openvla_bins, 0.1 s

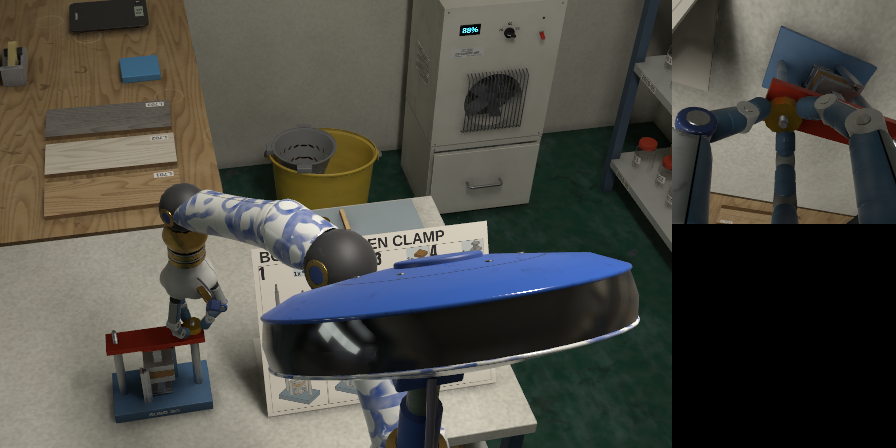R -244 166 1647, -5 76 65, -100 0 -7, 24, tips 0 -21 146, 18 10 146, -15 11 146. Base. Camera 1362, 2 -77 -64

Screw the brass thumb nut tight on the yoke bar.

128 128 128 126 160 155 17 128 128 128 128 128 128 127 127 128 128 128 128
